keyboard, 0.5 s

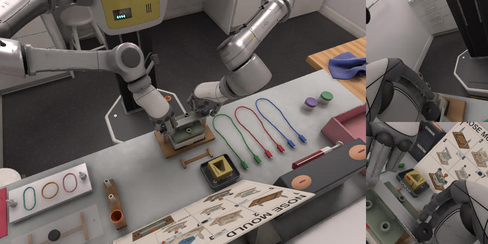R -55 603 426, 1 100 1, 68 0 -74, 33, tips 14 25 134, 27 74 135, 6 73 135, -12 46 60. L 81 602 491, 1 100 0, 93 -1 -37, 34, tips 14 -24 134, 25 -75 136, 6 -75 135, -11 -45 64. Base. Camera 716, 1 81 59, 100 -1 0

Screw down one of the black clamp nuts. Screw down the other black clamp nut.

R> s1 q46 thumb 1 1 0 index -1 1 0 middle 1 3 0 ring 1 -3 9 L> f1 q44 x1 thumb 1 -1 0 ring 0 0 4
